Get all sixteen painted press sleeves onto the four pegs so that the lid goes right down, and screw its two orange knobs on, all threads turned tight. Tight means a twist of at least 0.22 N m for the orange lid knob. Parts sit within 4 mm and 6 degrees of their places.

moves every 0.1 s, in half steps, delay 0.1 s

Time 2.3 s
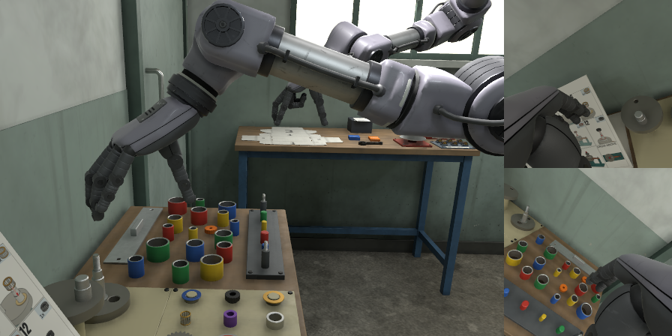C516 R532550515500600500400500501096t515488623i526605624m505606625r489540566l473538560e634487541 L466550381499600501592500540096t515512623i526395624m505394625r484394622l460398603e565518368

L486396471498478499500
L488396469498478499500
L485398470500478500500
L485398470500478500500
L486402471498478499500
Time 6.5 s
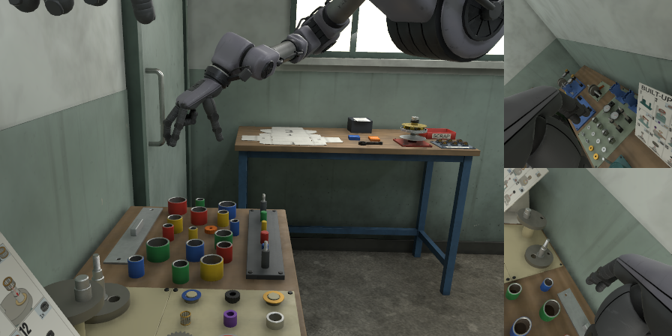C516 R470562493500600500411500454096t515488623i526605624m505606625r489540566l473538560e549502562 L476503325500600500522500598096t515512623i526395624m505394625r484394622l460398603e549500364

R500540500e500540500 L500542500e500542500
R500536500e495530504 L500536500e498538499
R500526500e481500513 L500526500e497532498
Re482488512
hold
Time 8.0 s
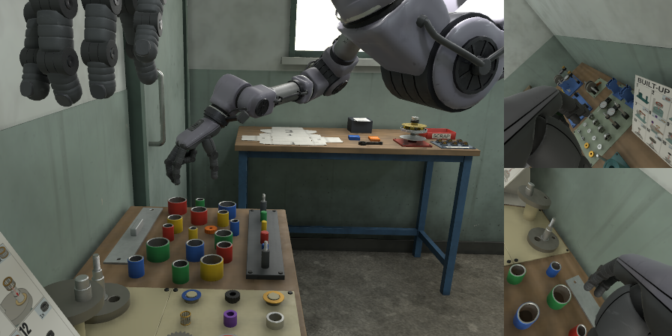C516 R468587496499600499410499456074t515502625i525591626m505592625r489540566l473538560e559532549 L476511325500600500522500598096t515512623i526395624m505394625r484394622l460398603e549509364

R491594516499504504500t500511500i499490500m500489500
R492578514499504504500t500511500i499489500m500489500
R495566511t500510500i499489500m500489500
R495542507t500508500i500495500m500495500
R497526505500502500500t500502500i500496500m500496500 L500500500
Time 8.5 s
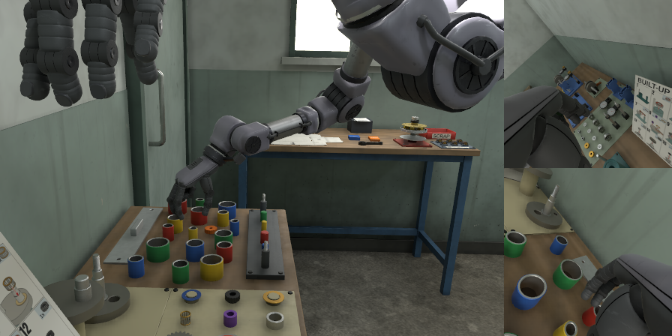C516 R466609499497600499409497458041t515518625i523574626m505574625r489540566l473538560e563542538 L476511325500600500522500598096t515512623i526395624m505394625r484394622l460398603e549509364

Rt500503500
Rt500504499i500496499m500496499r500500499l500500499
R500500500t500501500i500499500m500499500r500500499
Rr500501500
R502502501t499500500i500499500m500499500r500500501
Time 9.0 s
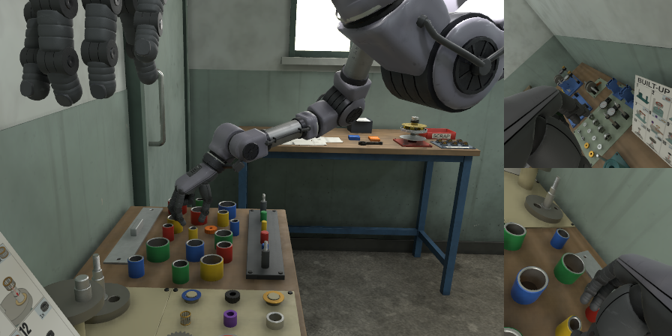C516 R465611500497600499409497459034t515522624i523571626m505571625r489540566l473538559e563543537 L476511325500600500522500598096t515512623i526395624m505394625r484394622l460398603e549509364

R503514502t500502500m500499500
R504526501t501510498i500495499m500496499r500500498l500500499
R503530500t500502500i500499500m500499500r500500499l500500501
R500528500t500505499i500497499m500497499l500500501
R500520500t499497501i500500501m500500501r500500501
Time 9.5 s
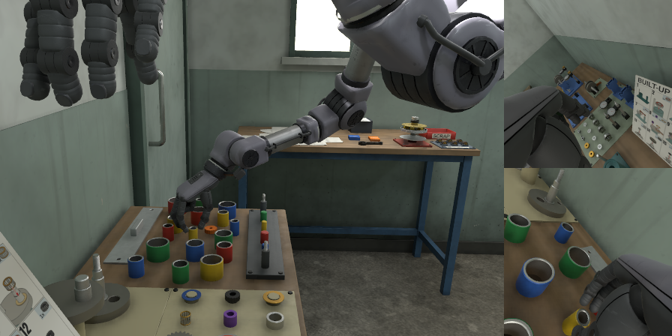C516 R466617500497600498409497459026t515527624i522568625m505568625r489540565l473538559e563545533 L476511325500600500522500598096t515512623i526395624m505394625r484394622l460398603e549509364

R500510500t500501501i500497501m500497501
R500504500t500502501i500497501m500496501
Rt500504500i499494500m500495500
Rt500505500i499493500m500494500
Rt500505500i499493500m500494500
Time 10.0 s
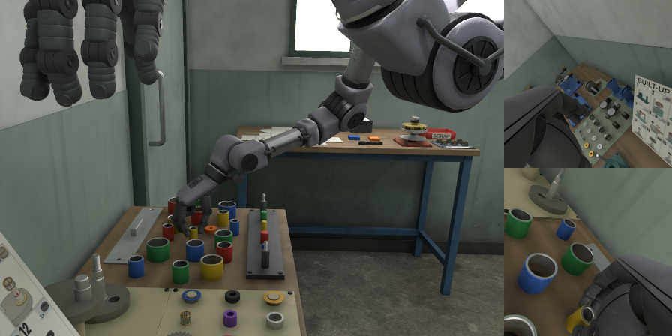C516 R466619500497600499409497459019t515529625i522563626m505563626r489540566l473538560e563546532 L476511325500600500522500598096t515512623i526395624m505394625r484394622l460398603e549509364

Rt500500499i500499499m500494500
Rt501511497i499492498m500496498l500500499
Rt503527490i499485494m500490494r500500497l500500498
Rt504532488i499483494m500488493l500500497
Rr500500497
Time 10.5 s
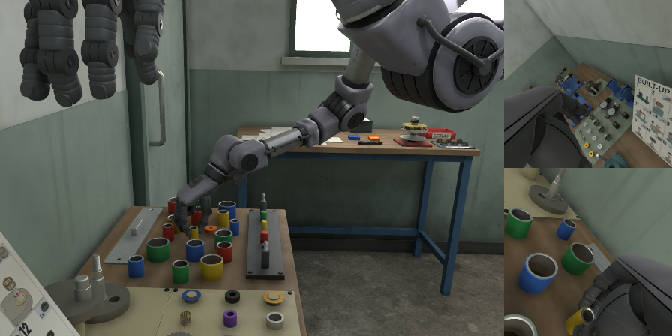C516 R466619500497600499409497459015t514530624i522560626m505559625r489540564l473538558e563546532 L476511325500600500522500598096t515512623i526395624m505394625r484394622l460398603e549509364

Rr500500497l500500498
R500498500l500500498
R500490500r500500497l500500498
R500480500
R502460501r500501497l500501498
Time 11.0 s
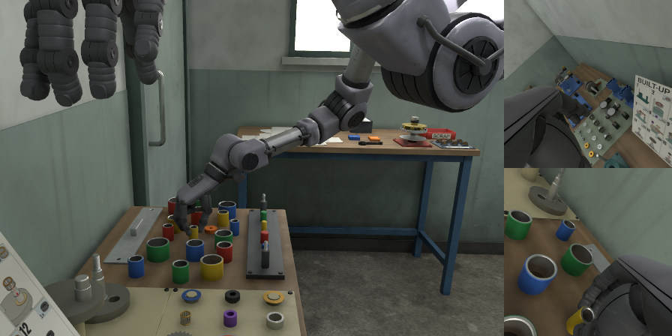C516 R466617500497600498409497459014t514530624i522560626m505559625r489540559l473538555e563545534 L476511325500600500522500598096t515512623i526395624m505394625r484394622l460398603e549509364

R508444503500502500500
R532446510500510500500t505533485i498481492m500486493r500501498l500501498
R560462516500516500500t505537483i498479491m500485492r500501498l500501498
R582480519500522500500t506540480i498478490m500483491
R590492522500524500500r500501499l500501499
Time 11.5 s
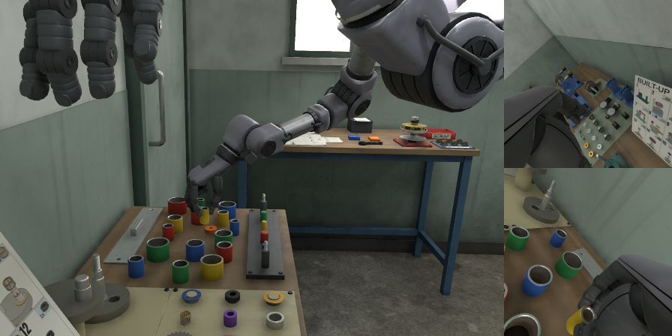C516 R478605503497600499405497470014t514531624i522560626m505559625r488542556l472539552e573536545 L476511325500600500522500598096t515512623i526395624m505394625r484394622l460398603e549509364

R596498524500526500500l500501499
R596500524500526500500
R593500524500526500500
R584498523500524500500
R569498517500520500500
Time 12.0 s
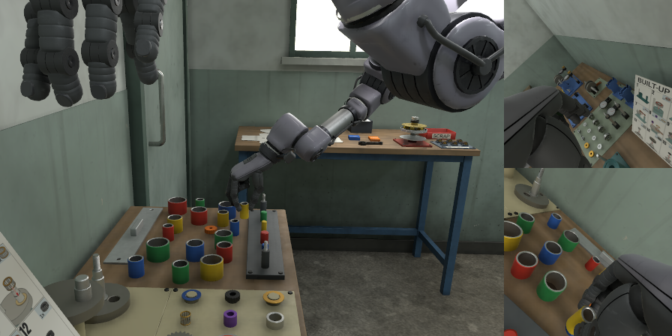C516 R503604509496600500400496493014t514531624i522561626m505560625r488543556l472540551e594527550 L476511325500600500522500598096t515512623i526395624m505394625r484394622l460398603e549509364

R552500513498514499500
R535500510498508499500
R521500508500506500500
R510500503
hold
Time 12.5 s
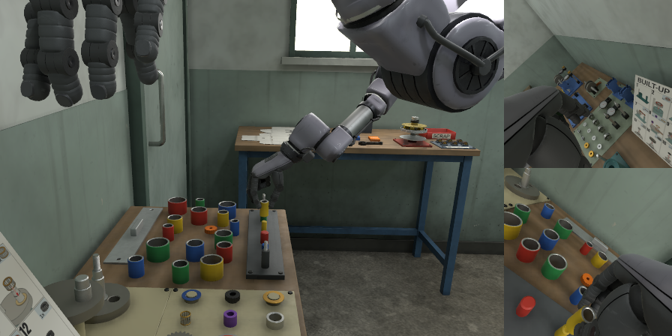C516 R512604511496600500400496501014t514531624i522561626m505560625r488543556l472540551e601524550 L476511325500600500522500598096t515512623i526395624m505394625r484394622l460398603e549509364

hold
hold
R499512502496500502500
R499522502495500504500
R500522500
R501520498
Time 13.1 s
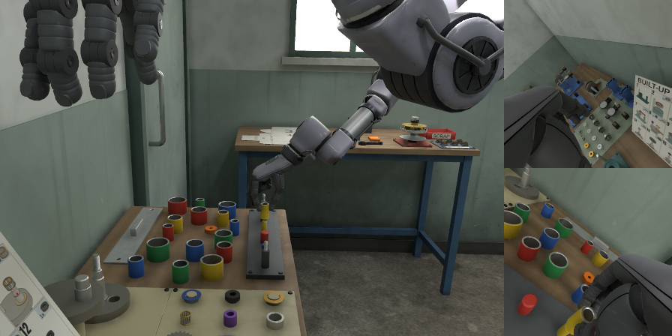C516 R511607512495600498400495501014t514531624i522561626m505560625r488543556l472540551e602525549 L476511325500600500522500598096t515512623i526395624m505394625r484394622l460398603e549509364

R500520500
R498522499
R500526500
R500526500t505530487i499482493m500486493
R499518502t502511497i499494498m500495498
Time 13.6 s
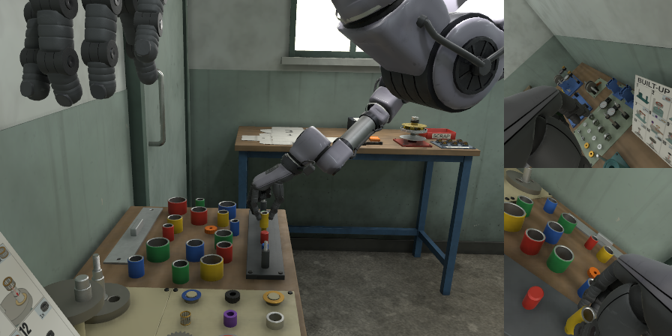C516 R511614512495600498400495501014t514531624i522561626m505560625r488543556l472540551e603529544 L476511325500600500522500598096t515512623i526395624m505394625r484394622l460398603e549509364

R500510500t500499500i500501500m500501500
hold
Rm500501500
Rt500500499i500501500
Rt500498500i500502500m500503500
Rt500494499i501507499m500507499r500499503l500499502
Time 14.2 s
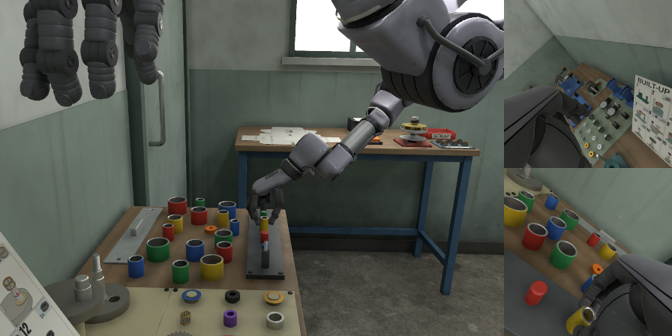C516 R511616511495600498400495501019t514529624i522564626m505562626r488543556l472540551e603530543 L476511325500600500522500598096t515512623i526395624m505394625r484394622l460398603e549509364

Rt500492500i501509499m500510499r500498506l500499504
Rt501494500m500508500r500497507l500499504
Rt501498501i500503500m500504501r500499506l500499505
R500498500r500500504l500499504
R500490500l500499504
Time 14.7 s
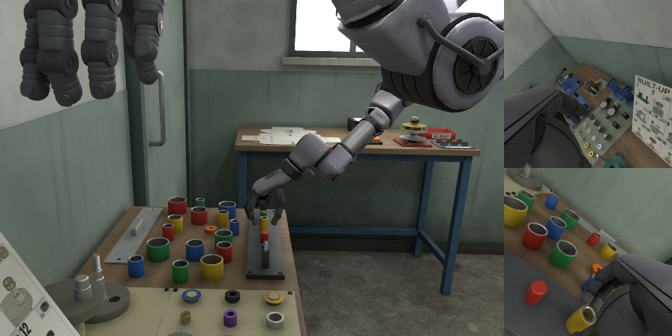C516 R511616512495600498400495501036t515521624i523572625m505572625r489540564l473539556e603530543 L476511325500600500522500598096t515512623i526395624m505394625r484394622l460398603e549509364

R500476500t500499500i500501500m500501500
R498452503t500498500i500502500r500500501
R494436508500502500500
R476440520500510500500
R457462536500518500500
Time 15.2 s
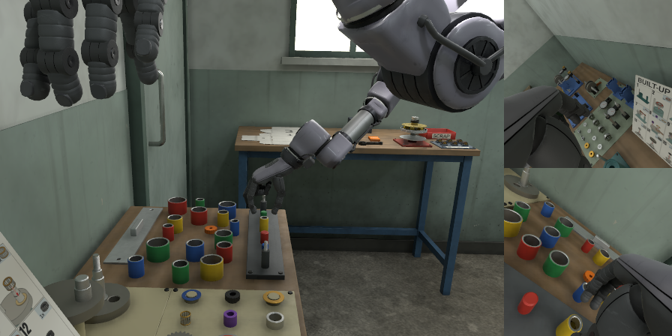C516 R510605513494600498400495503039t515520625i523574625m505573626r489540566l473538559e598521554 L476511325500600500522500598096t515512623i526395624m505394625r484394622l460398603e549509364

R437488551500526500500
R425510564501532498500
R420518568501536498500
R420520568501536498500
R420520568503534500500
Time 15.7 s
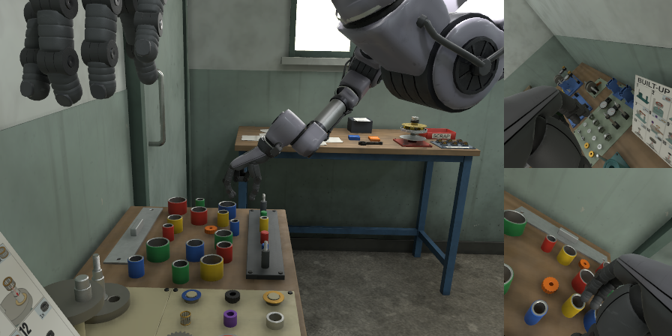C516 R492604528495600499405496530039t515520625i523574625m505573626r489540566l473538559e579520559 L476511325500600500522500598096t515512623i526395624m505394625r484394622l460398603e549509364

R420520568503534500500
R421520567503534500500
R425520564501532498500
R437516554501528498500
R449514545503522500500
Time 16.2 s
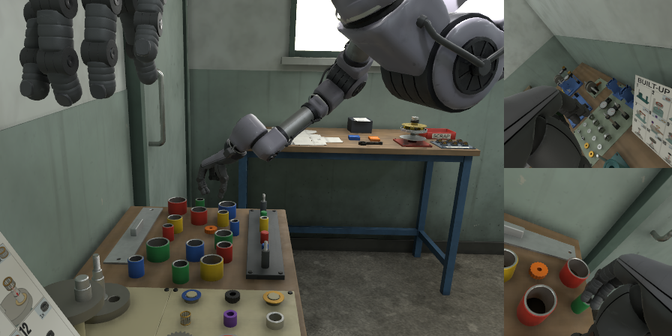C516 R471609546497600501418497557039t515520625i523574625m505573626r489540566l473538559e564529553 L476511325500600500522500598096t515512623i526395624m505394625r484394622l460398603e549509364

R466510527503516500500
R481508516502510501500
R493504507
hold
R500500500500500500500
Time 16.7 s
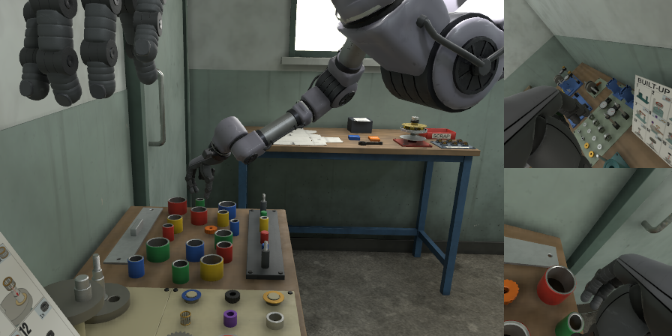C516 R465611552497600502425496566039t515520625i523574625m505573626r489540566l473538559e560532549 L476511325500600500522500598096t515512623i526395624m505394625r484394622l460398603e549509364

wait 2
R498514499t500503500i500498500m500498500
R500528497i500499500
R501532496t501510498i500496499m500495498r500500499l500500499
R501528498t500503500i500497500m500497500r500499500l500499500
R500520503t500504500i500496500m500495500r500500501
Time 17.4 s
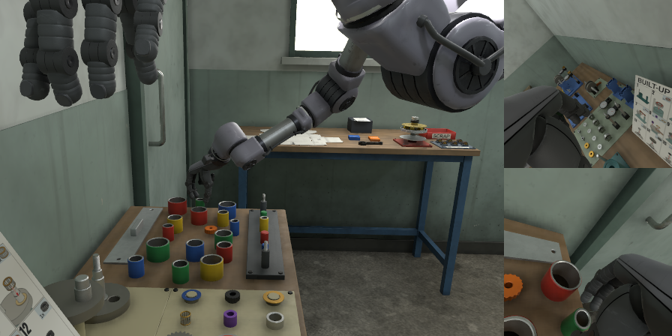C516 R464616552497600502424497565029t516526624i523571625m505570625r489540565l473538559e560537544 L476511325500600500522500598096t515512623i526395624m505394625r484394622l460398603e549509364

R499510502i500497501r500500501l500500501
R500504500t500503500i500496500m500495500
Rt500504500i500495500m500495500
Ri499494500m500500501
Rt499500500i500499500m500499500
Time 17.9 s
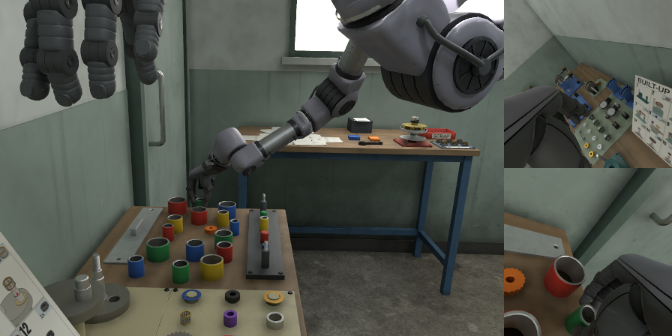C516 R464619552497600502424496565022t515528625i522566626m505565626r489540566l473538560e559538543 L476511325500600500522500598096t515512623i526395624m505394625r484394622l460398603e549509364

Rt501515496i499493498m500492497r500500498l500500498
Rt503527490i499488496m500486494r500500497
Rt503529489i499487496m500486494r500500497l500500497
Rt503528489i499485495m500485494r500500497
Rt503528489r500500497l500500498
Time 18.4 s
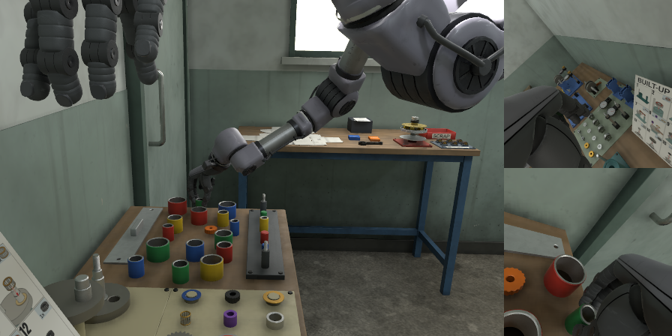C516 R465619552497600502425496565019t515530624i522565625m505564625r489540563l473538557e559538543 L476511325500600500522500598096t515512623i526395624m505394625r484394622l460398603e549509364

Ri499484495r500500497l500500498
R500498500t504530488i499484494m500484493r500500497l500500498
R500490500t504531487r500501497l500500498
R499476502i499483494m500484492r500501497l500501498
R502454501t504532486l500501498
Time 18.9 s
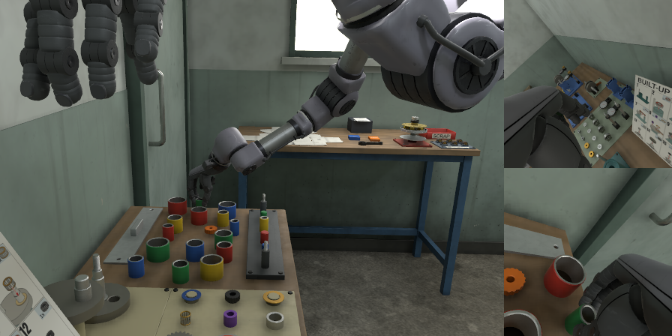C516 R465617552497600502425496566019t515530624i522564625m505563625r488541558l473538554e560536545 L476511325500600500522500598096t515512623i526395624m505394625r484394622l460398603e549509364

R511440495t505533486m500483492r500501498l500501498
R541448480500496500500t505536483i498481493m500482491l500501498
R570468464501492498500t506538481i498480492m500481490r500501499
R591484454501490498500r500501499l500501499
R591494454498490499500
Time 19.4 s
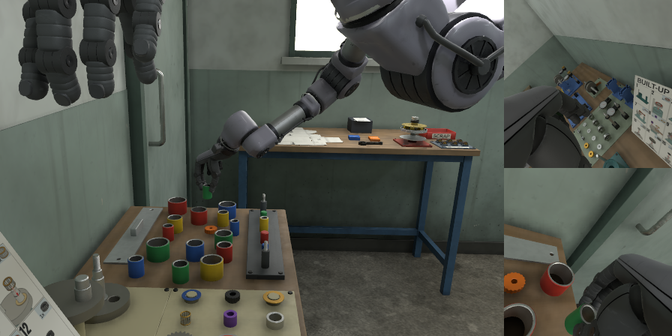C516 R476605546497600503422496563018t515531624i522565625m505563625r488542556l472539551e568524558 L476511325500600500522500598096t515512623i526395624m505394625r484394622l460398603e549509364

R591498454498490499500t505537482i498479492
R591498454498488499500
R591500454498490499500
R583500459500492500500
R571498465500492500500
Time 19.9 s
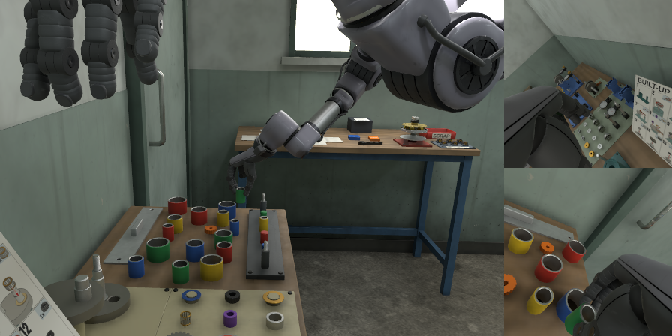C516 R500604534497600502417496555018t515531624i522565625m505563625r488543555l472540551e588522557 L476511325500600500522500598096t515512623i526395624m505394625r484394622l460398603e549509364

R554498472498492499500
R537500482
R523500489
R511500495
hold
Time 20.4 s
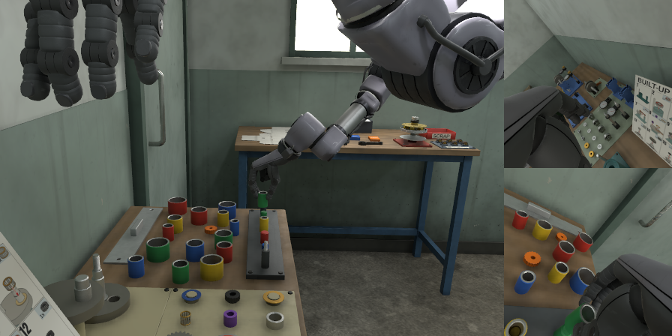C516 R512604528497600502414497552018t515531624i522565625m505563625r488543555l472540551e598522554 L476511325500600500522500598096t515512623i526395624m505394625r484394622l460398603e549509364

hold
R500512500499500502500
R500522500
R503524500499500502500
R500518500
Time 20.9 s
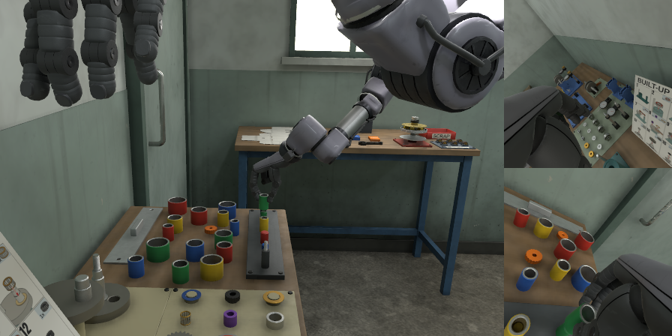C516 R512607528496600501414496552018t515531624i522565625m505563625r488543555l472540551e599524551 L476511325500600500522500598096t515512623i526395624m505394625r484394622l460398603e549509364

R500520500
R500524500
R500526500
R500524500t504529488i499484494m500485493
R500518500t501510497i500494498m500495498
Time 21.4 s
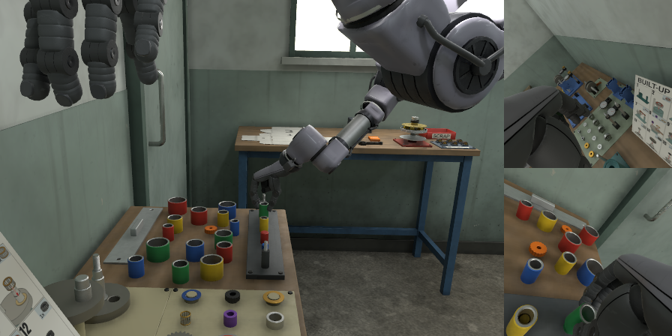C516 R512614528496600501414496552018t515531624i522565625m505563625r488543555l472540551e600528546 L476511325500600500522500598096t515512623i526395624m505394625r484394622l460398603e549509364

R500510500t500499500i500501500m500501500
R500504500
Ri500501500
Rt500500499i500501500m500501500
Rt500498500i500503500m500503500
Rt500493500i501507500m500507500r500499503l500499502
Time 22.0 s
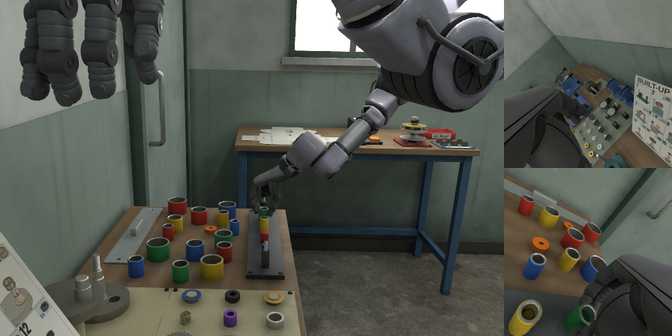C516 R512616528496600501414496551024t515527624i522568625m505566626r488543555l472540551e600529546 L476511325500600500522500598096t515512623i526395624m505394625r484394622l460398603e549509364

Rt500491500i501508500m500509499r500499505l500499504
Rt500493500i500505500m500506500r500499505l500499504
Rt500497500i500501500r500499506l500499505
R500498500r500499505l500499504
R500488500r500499504l500499504
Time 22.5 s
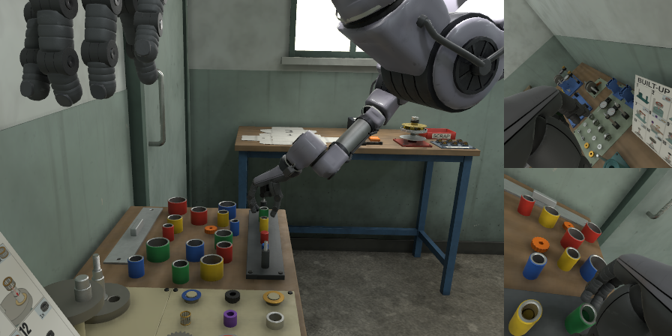C516 R512616528496600501414496551040t515519624i523575625m505574625r489541563l473538557e600529546 L476511325500600500522500598096t515512623i526395624m505394625r484394622l460398603e549509364

R499474502t500498500i500502500m500502500
R496452502r500500501
R490436500502498501500r500500501
R464452499500488500500
R435480498501476498500
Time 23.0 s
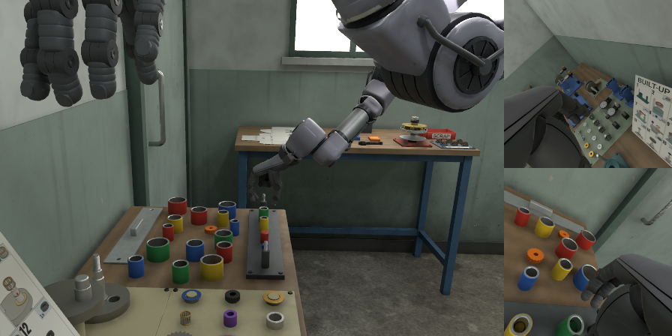C516 R510605528496600501414495550044t515517624i523576625m505576625r489540566l473537560e595521555 L476511325500600500522500598096t515512623i526395624m505394625r484394622l460398603e549509364

R412510496501468498500
R409528497500468500500
R421532498500472500500
R437526499500476500500
R457518499500484500500
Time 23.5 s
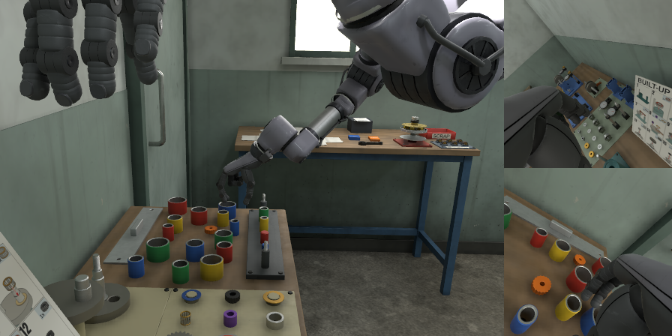C516 R488609528497600501403497525044t515517624i523576625m505576625r489540566l473537560e579527554 L476511325500600500522500598096t515512623i526395624m505394625r484394622l460398603e549509364

R474510499500492500500
R488504499500496500500
hold
hold
hold
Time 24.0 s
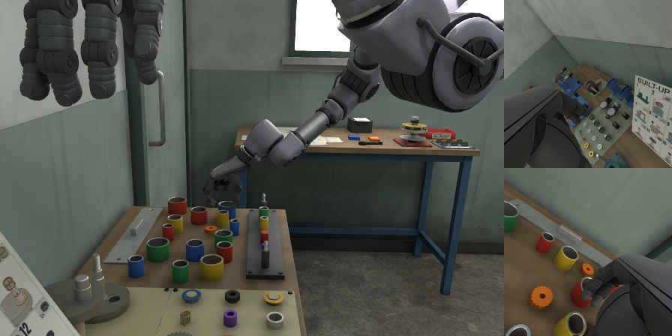C516 R483611528497600500402497519044t515517624i523576625m505576625r489540566l473537560e577529553 L476511325500600500522500598096t515512623i526395624m505394625r484394622l460398603e549509364

R503514500t500502500i500498500m500498500
R503528500t500503500
R501532498t501510499i500495499m500495499r500500498l500500498
R498530499t500502500i500497500m500497500r500499500l500500499
R499520502t500503500i500495500m500495500r500500501l500500501
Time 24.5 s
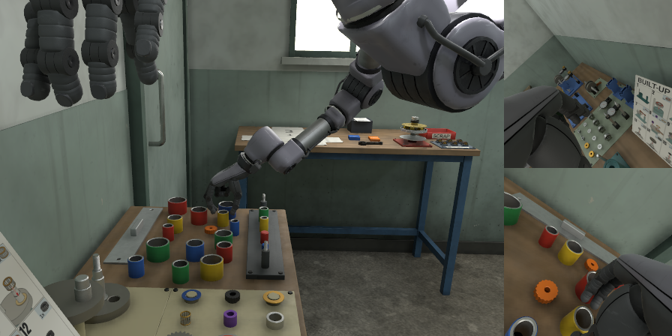C516 R483618528497600500402497519034t515523624i523572625m505572625r489540565l473537558e578534548 L476511325500600500522500598096t515512623i526395624m505394625r484394622l460398603e549509364

R500510500t499502500m500496500r500500501l500500501
R500504500502500501500t500503501i500495500m500495500
Ri500495500m500495500
Rt500498500i500495500m500495500
Rt501509498i500497499m500496499
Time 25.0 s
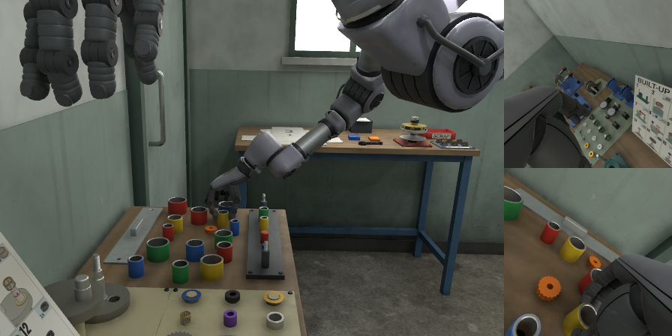C516 R483618528496600501402496519028t515524625i522566626m505566626r489540566l473538559e578535547 L476511325500600500522500598096t515512623i526395624m505394625r484394622l460398603e549509364

Rt502525492i499491497m500491496r500500497l500500498
Rt504539484i499485494m500485492
Rt504539483i499482494m500483492r500500497l500500497
Ri498480493m500481491r500500497
Rr500500497l500500498
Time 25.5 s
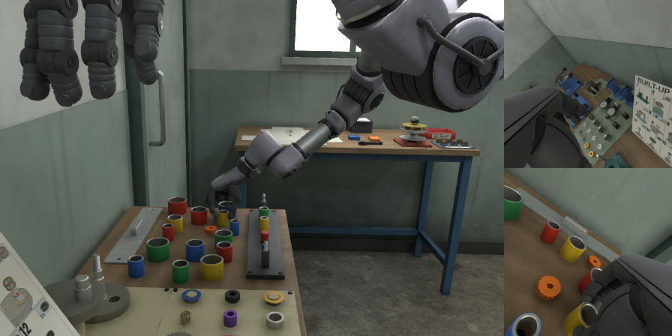C516 R483619528496600501402496519023t514528624i522566625m505566625r489540562l473538556e578535547 L476511325500600500522500598096t515512623i526395624m505394625r484394622l460398603e549509364

Rr500500497l500500498
R500498500r500501497l500500498
R500488500
R502474501t506538483r500501497l500501498
R504452498
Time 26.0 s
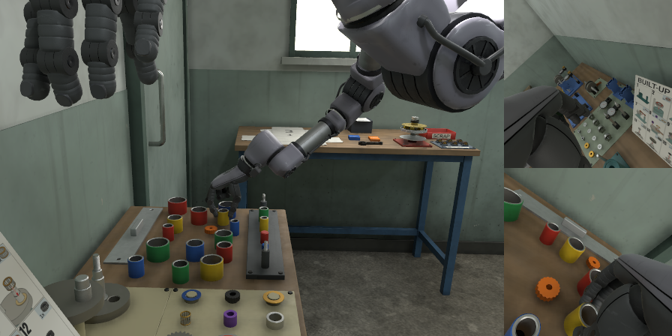C516 R484615528496600501402496519023t514528624i522566625m505566625r488541557l473538553e578533549 L476511325500600500522500598096t515512623i526395624m505394625r484394622l460398603e549509364

R513436492
R543444474500492500500r500501499l500501498
R574462457500486500500
R590478449498484499500
R583486451498484499500
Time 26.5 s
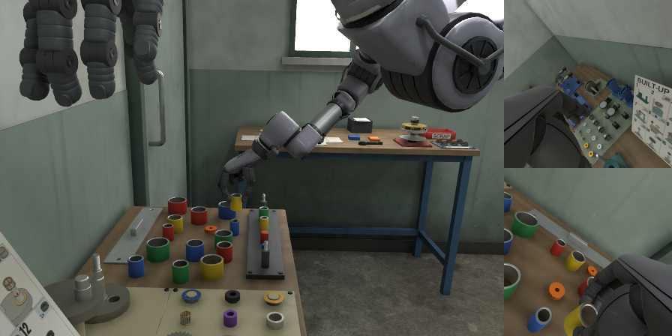C516 R498604519496600501401496511023t514528624i522566625m505566625r488542556l472539551e587522557 L476511325500600500522500598096t515512623i526395624m505394625r484394622l460398603e549509364

R569490458500486500500
R559494466500488500500
R539496476498492499500
R522496486498496499500
R509498494
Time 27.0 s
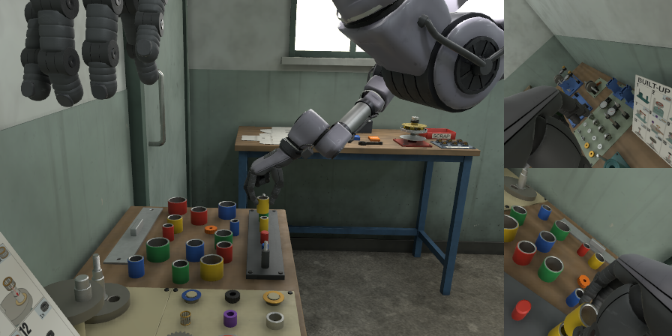C516 R511602511496600500400496502023t514528624i522566625m505566625r488542556l472539551e600522552 L476511325500600500522500598096t515512623i526395624m505394625r484394622l460398603e549509364

hold
hold
hold
R500512500
R500524497500500503500
R500524497
